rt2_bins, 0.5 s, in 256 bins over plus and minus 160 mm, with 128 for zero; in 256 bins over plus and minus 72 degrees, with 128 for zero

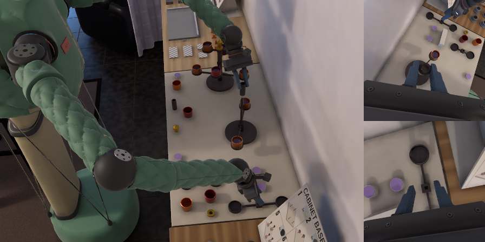R 881 -513 63, 44 0 -90, 0 -100 0, 41. L 873 -118 300, 15 -57 -81, -97 -26 0, 23. Base. Camera 634 -1354 1397, -2 70 -72, 100 -6 -8

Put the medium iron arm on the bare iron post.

0 128 128 99 128 129 128 160 128 128 98 128 128 128 252 128 128 128
